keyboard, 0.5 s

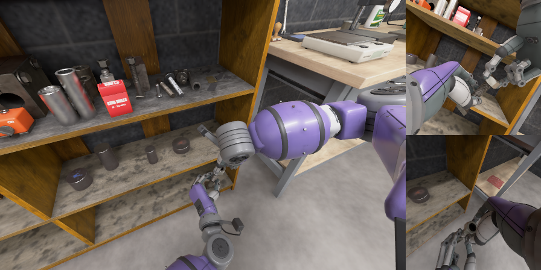R 60 445 329, -32 95 -1, 64 23 73, 18, tips 15 22 124, 15 66 126, 7 45 63, -10 43 56. L 30 498 326, 37 33 87, 81 34 -48, 13, tips 17 -26 125, 26 -54 125, 7 -54 125, -11 -44 55. Head -36 42. Camera 1083, 0 67 74, 100 0 0

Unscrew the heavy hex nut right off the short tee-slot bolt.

R> z4 thumb -2 -14 2 index -3 16 3 L> x13
